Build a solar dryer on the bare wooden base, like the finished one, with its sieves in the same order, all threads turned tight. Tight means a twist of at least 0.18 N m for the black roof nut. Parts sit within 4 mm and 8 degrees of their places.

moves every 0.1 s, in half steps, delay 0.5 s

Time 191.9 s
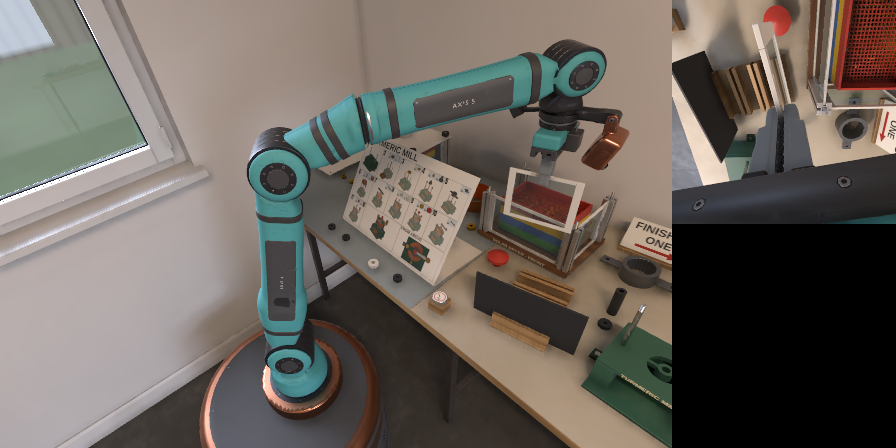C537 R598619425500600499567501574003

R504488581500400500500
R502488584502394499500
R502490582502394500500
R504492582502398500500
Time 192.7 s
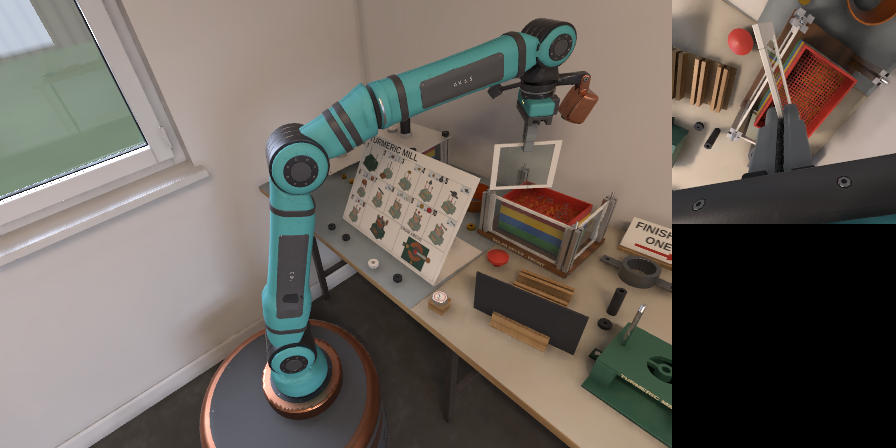C537 R600615454500600500499500600003

R502514542
R499516529
R497512515
hold
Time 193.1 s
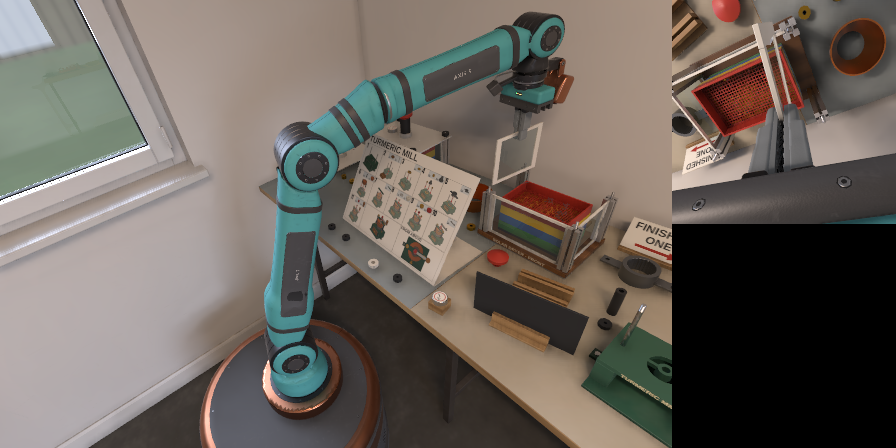C537 R601615467500600499449501586003

hold
R498498499
hold
hold
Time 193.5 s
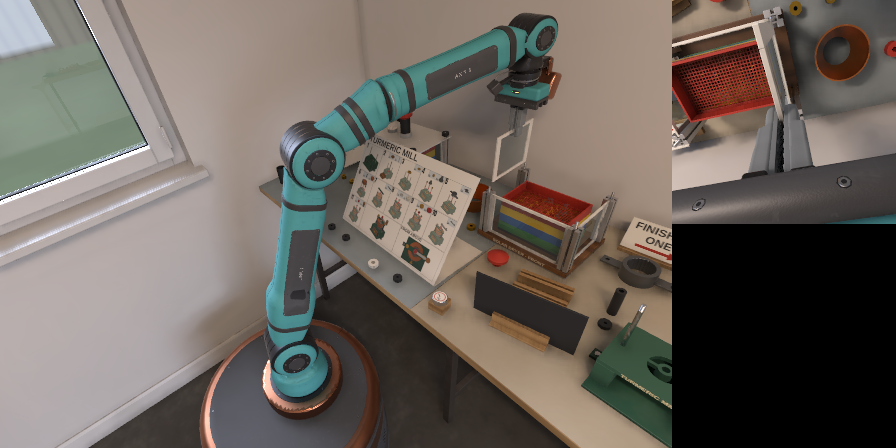C537 R602618475500600500442500581003

hold
R498506499
R498514499
R498524499
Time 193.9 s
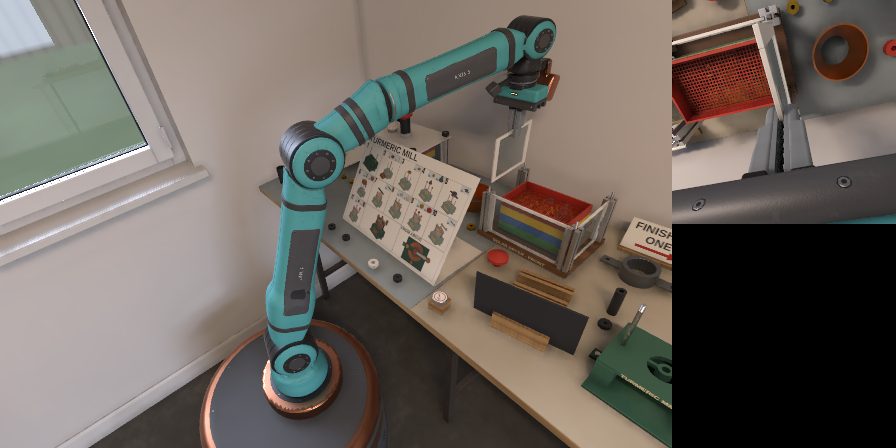C537 R602618475500600500442500581003

R498526499
R498524499
R498518499
R496512499
R497510500
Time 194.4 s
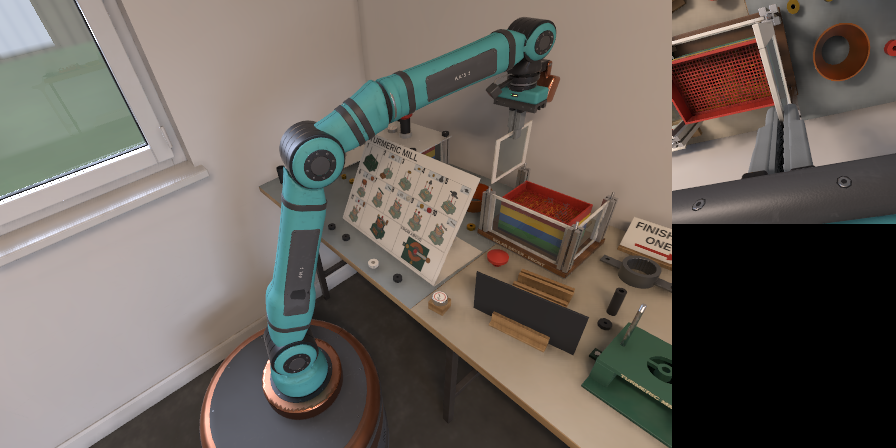C537 R602620475500600500442500581003

R497504500
hold
hold
hold
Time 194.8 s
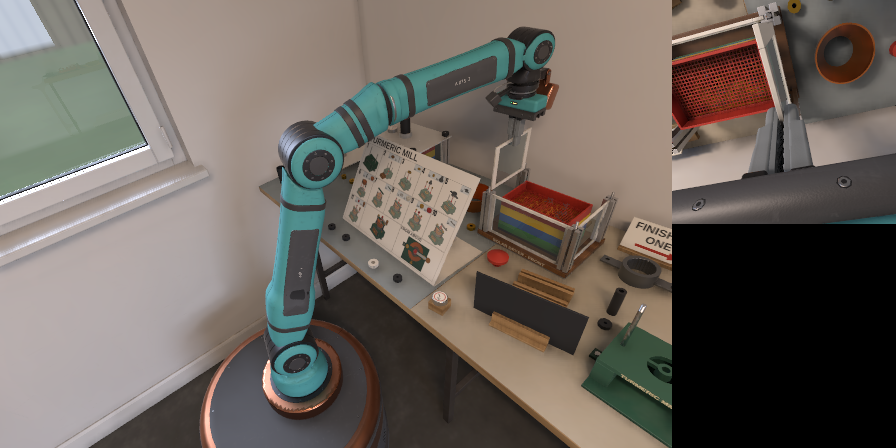C537 R602625475500600500442500581003

R497510500
R497524500
R497542500
R497552500
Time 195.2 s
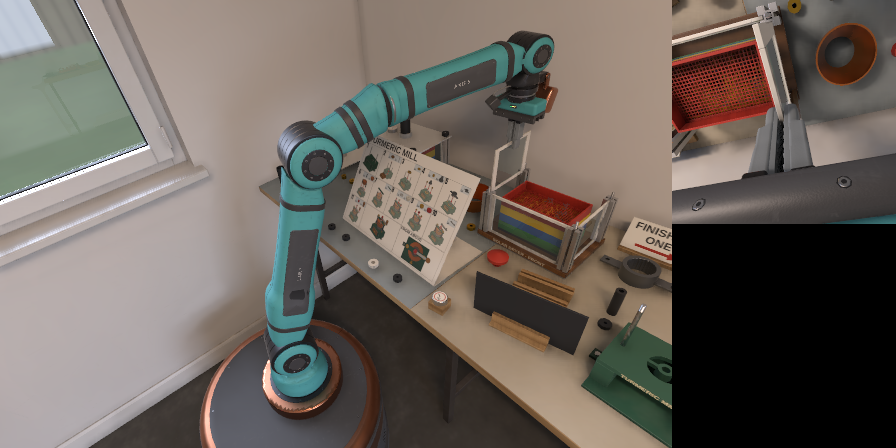C537 R602626475500600500442500581003

R498560499
R498562499
R498562499
R497562500
R497562500
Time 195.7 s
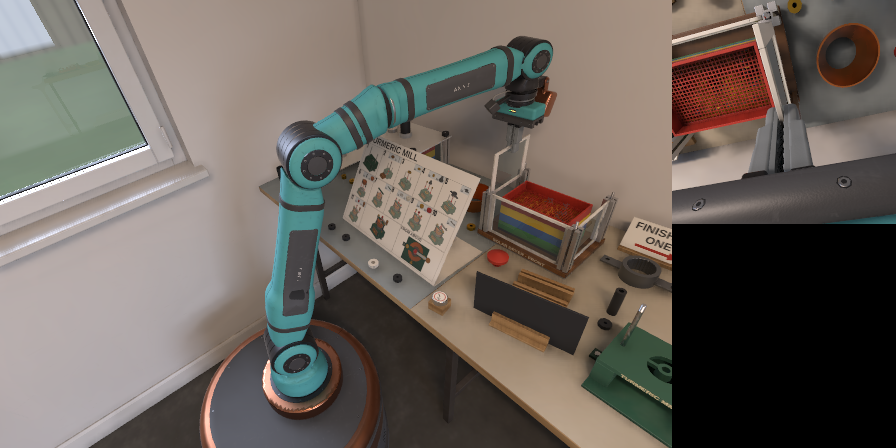C537 R602631475500600500442500581003

R497562500
R497554500
R497544500
R497530500
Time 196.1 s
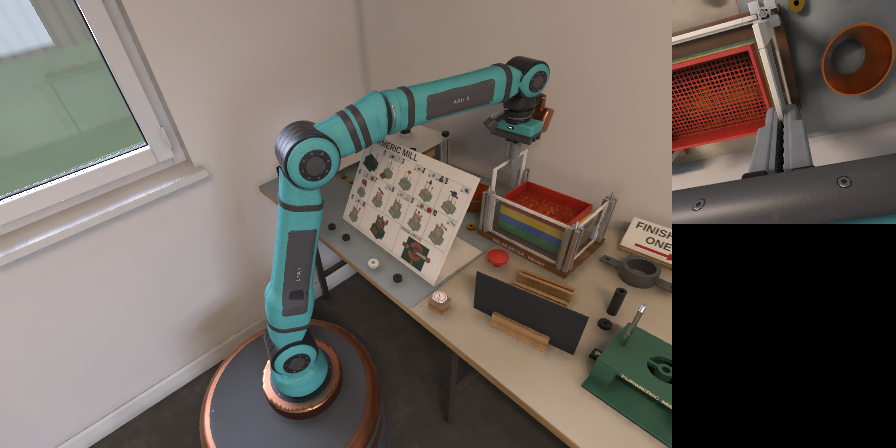C537 R602643475500600500442500581003

R498518499
R498510499
R498502499
hold
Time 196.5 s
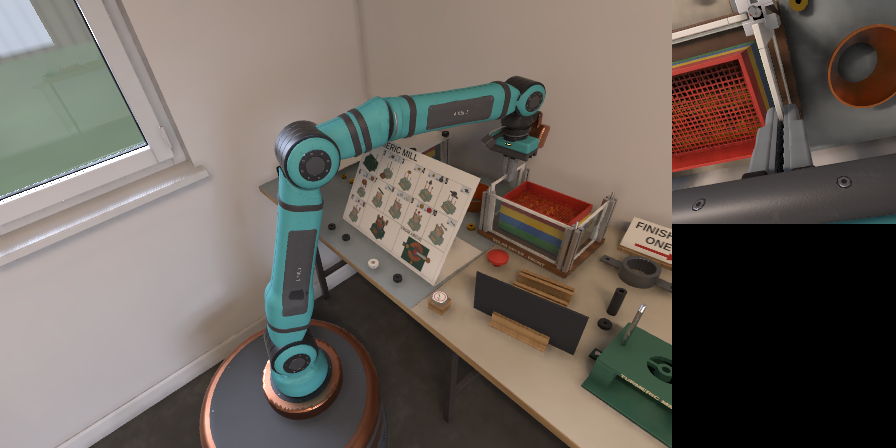C537 R602654475500600500442500581003

hold
R497498500500500500515
hold
hold
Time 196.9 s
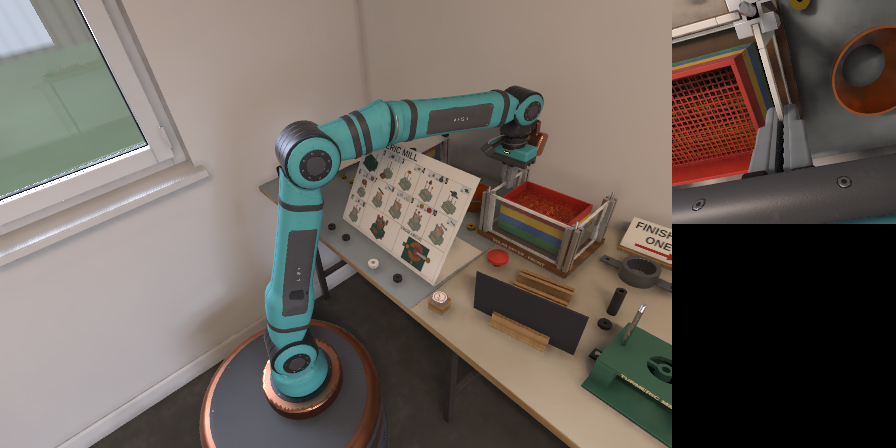C537 R602657475500600500442500581003

hold
hold
hold
R498484499
R498468499
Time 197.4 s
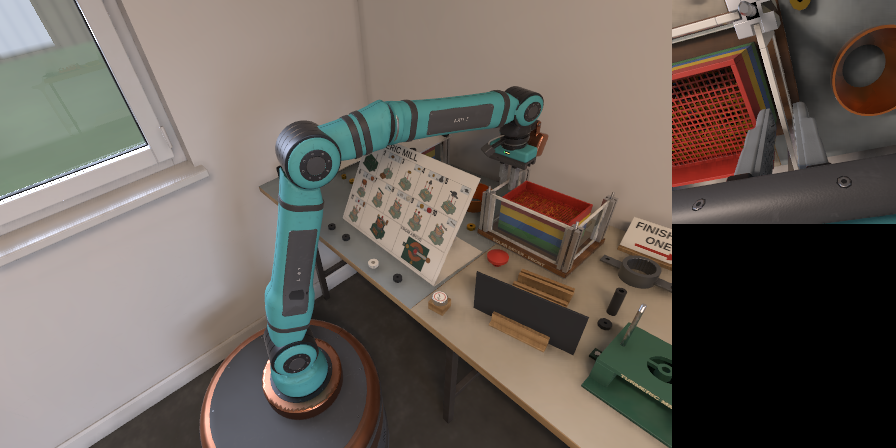C537 R602657475500600500442500581018

R497444500
R497428500
R495426494
R494436481500502500508
R486454451500508500500
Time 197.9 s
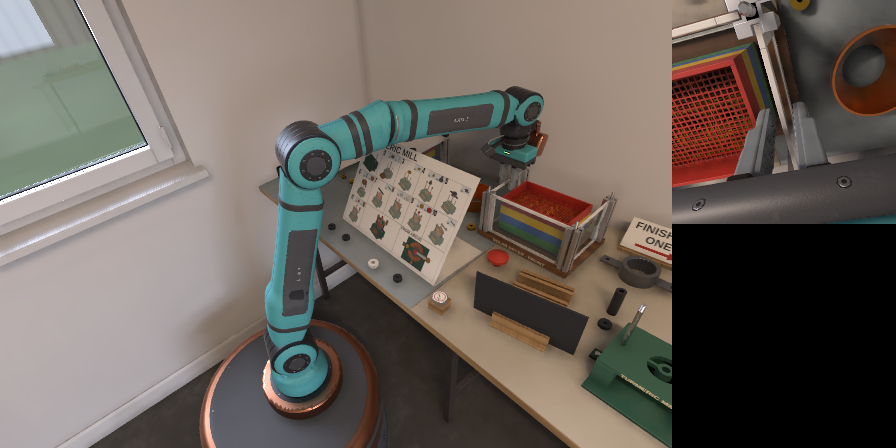C537 R602656475500600500442500581018

R480468422500518500500
R470484389498534499500
R466494368498548499500
R463504356498560499500
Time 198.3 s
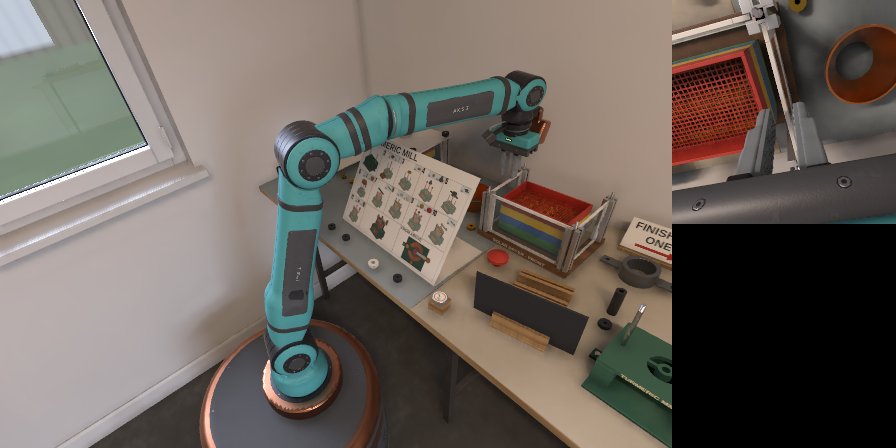C537 R602645474500600500442500581021

R463506354500566500500
R463508357500570500500
R463508359500572500500
R463508360498574500500
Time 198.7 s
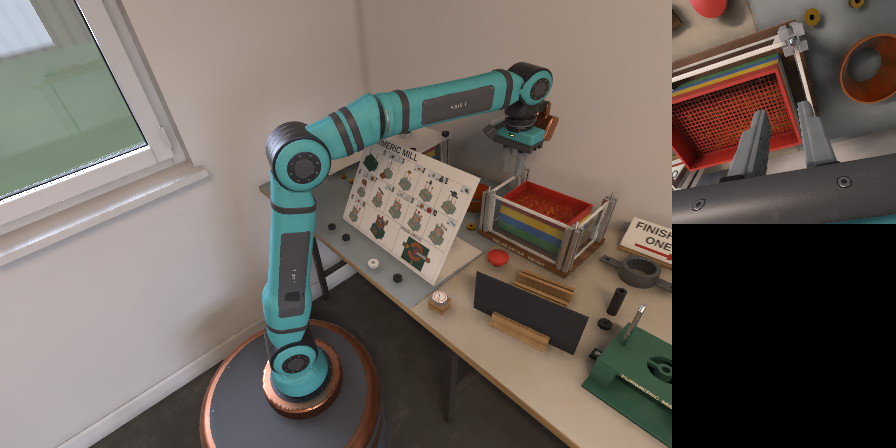C537 R598640460500600500453500588026

R464508359498574500500
R463508357498572500500
R463508357498570500500
R462510357498564501500
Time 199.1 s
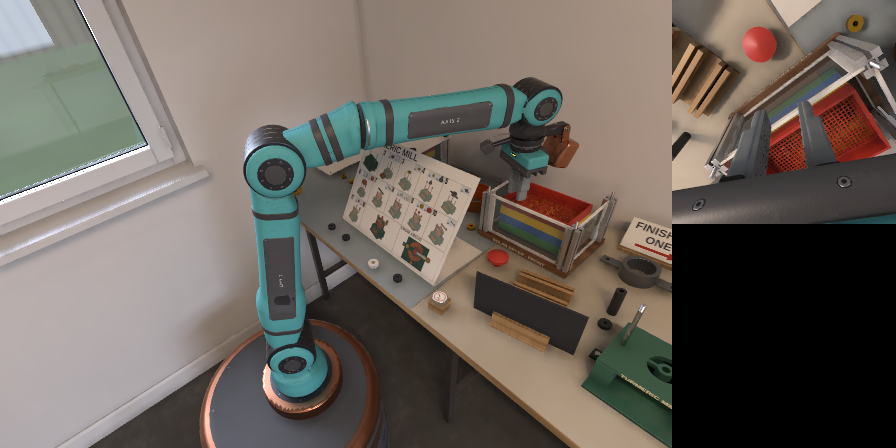C537 R592642434500600501492499600026

R464512360498558501500
R469518373498542501500
R472524393497528499500
R479526425497514500500
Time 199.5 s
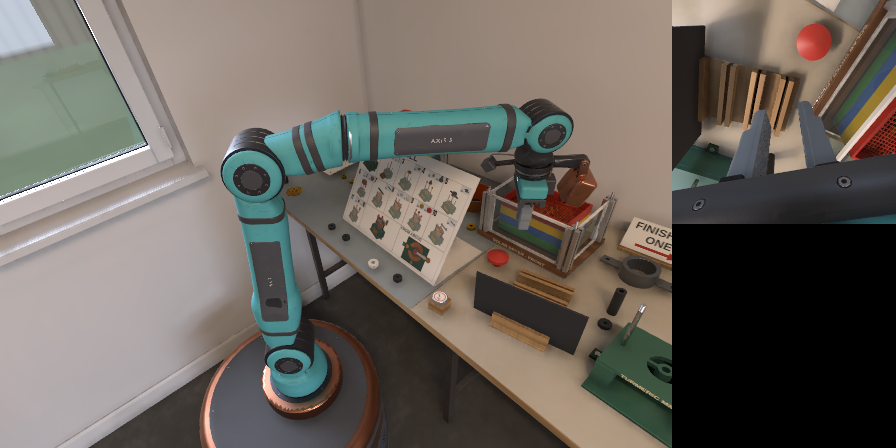C537 R586643409500600501536499593026

R485526455
R494516481
R497506494
hold
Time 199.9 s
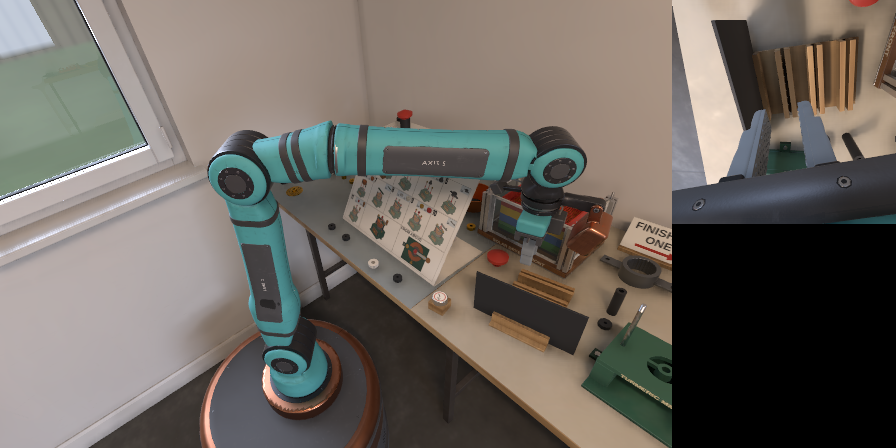C537 R581646386500600501564499577026

R497498500
hold
R497500500
R497508500
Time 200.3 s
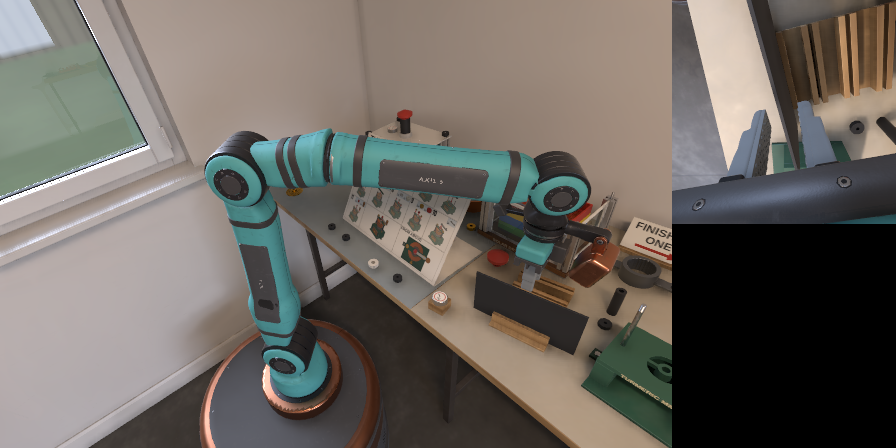C537 R579651378500600500567500574026

R497518500
R499534501
R499544501
R499542501
R497532500
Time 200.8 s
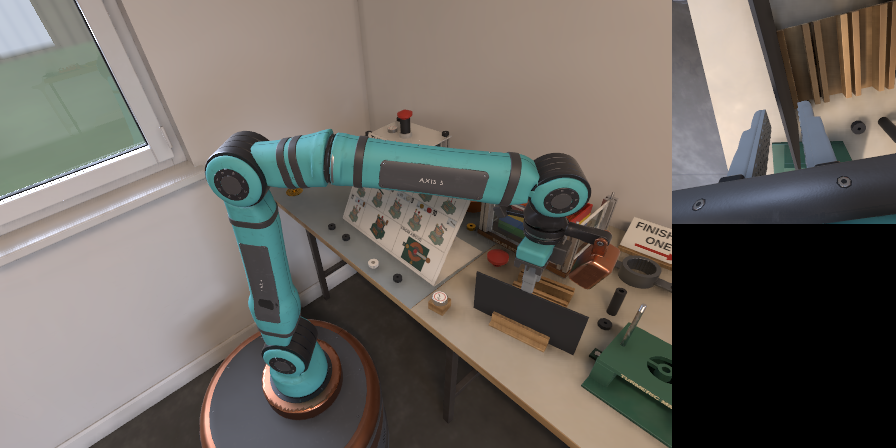C537 R579651377500600500567500574026

R497516500
hold
hold
hold
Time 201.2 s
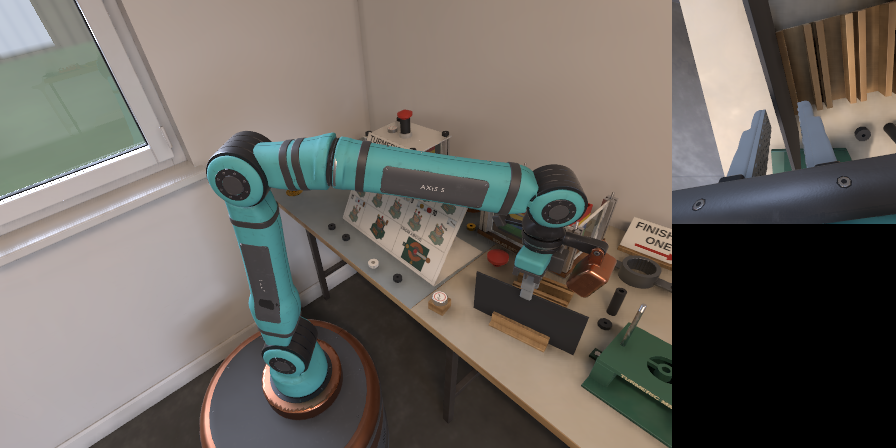C537 R579658377500600500567500574026

R499498501500500500494
hold
R499498501500500500494
R497496500
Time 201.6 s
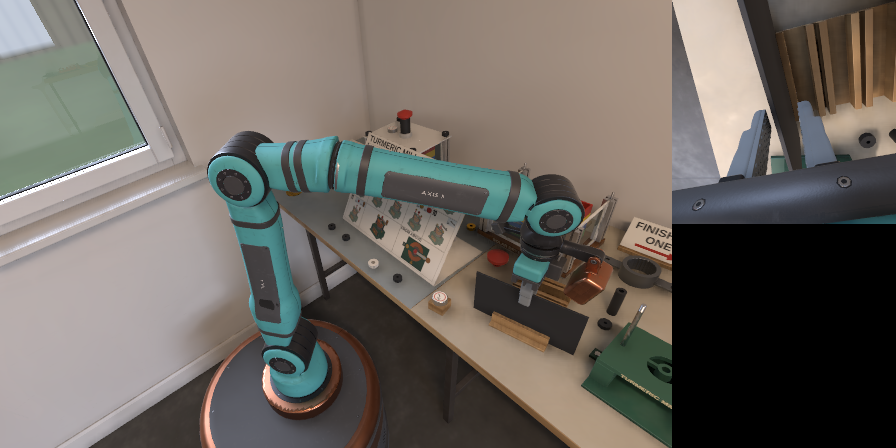C537 R579661377500600500567500574026

R497496500500500500495
hold
R497498500500500500497
hold
R497498500500500500497
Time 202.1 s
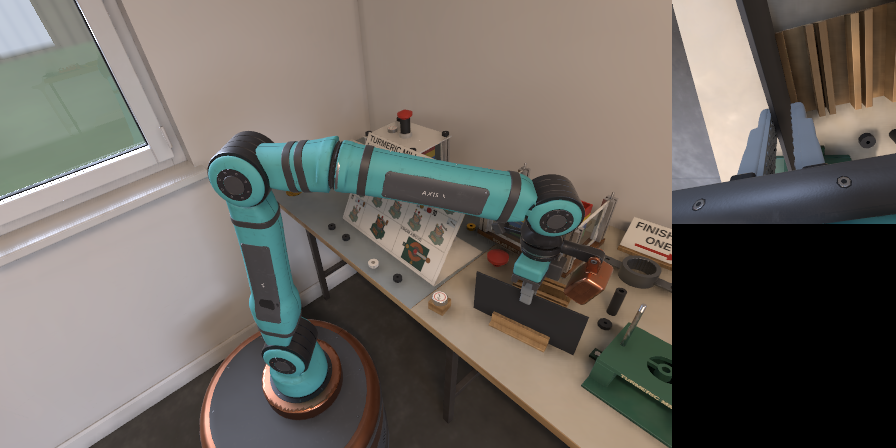C537 R579661377500600500567500574015

hold
hold
R499498501500500500504
hold
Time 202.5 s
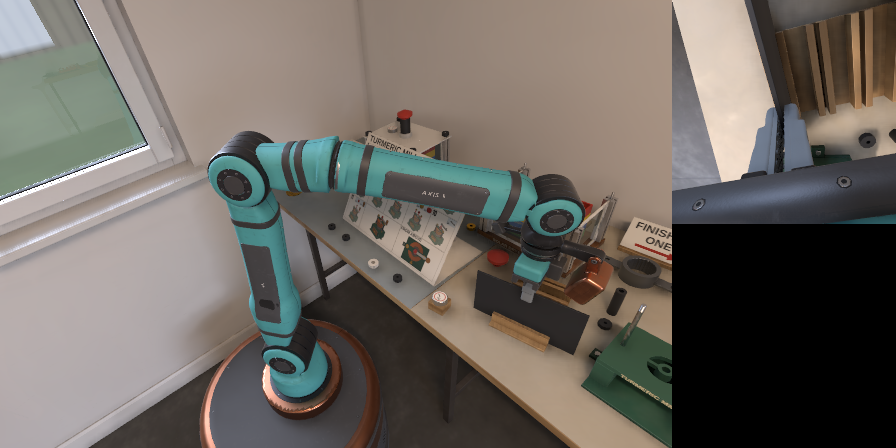C537 R579661377500600500567500574004

hold
hold
hold
R497486500
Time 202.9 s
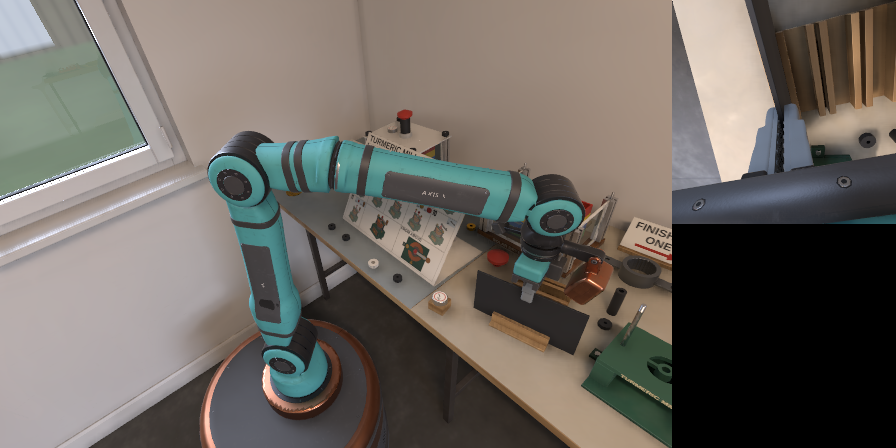C537 R579661377500600500567500574003

R496472501
R496452501
R497440503
R503428506
R509420516
R521408538500502500500
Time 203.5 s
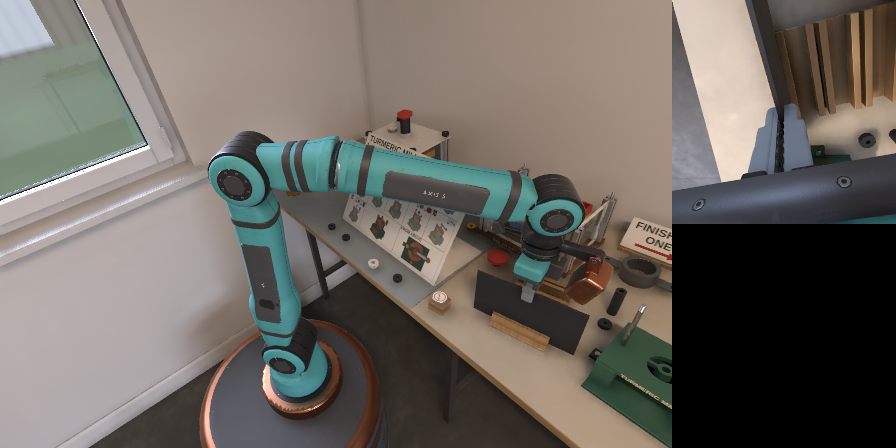C537 R579660377499600500567500574003

R535400560
R547398579500506500500
R556400587501506499500
R560404594501508499500
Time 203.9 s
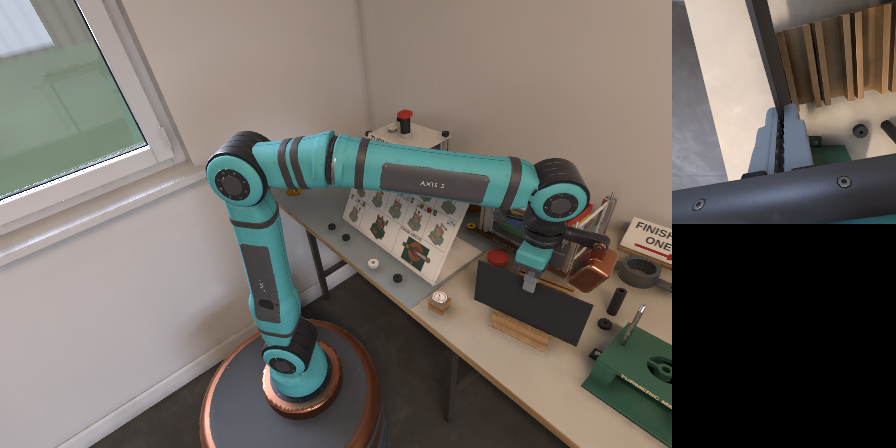C537 R579650378500600500567500574003

R563408600501508499500
R567416605500510500500
R568424610500510500500
R571434613500510500500
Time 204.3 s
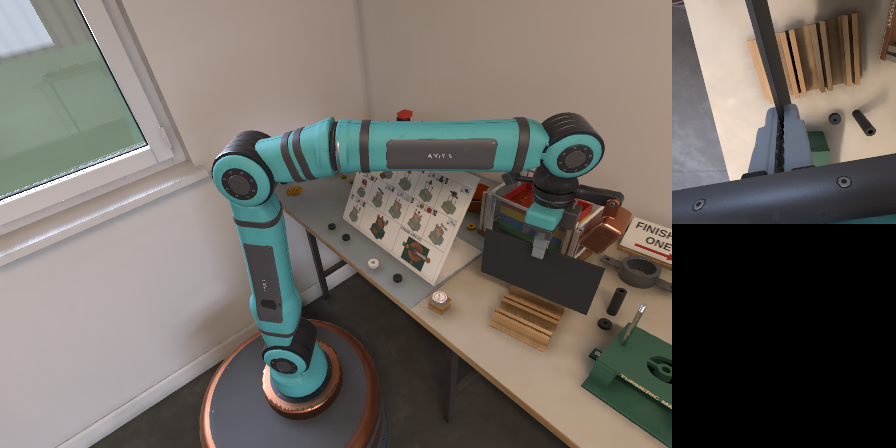C537 R586633388499600500569501573003

R573444615501508499500
R575456620501508499500
R577468621501508499500
R577484625502510501500
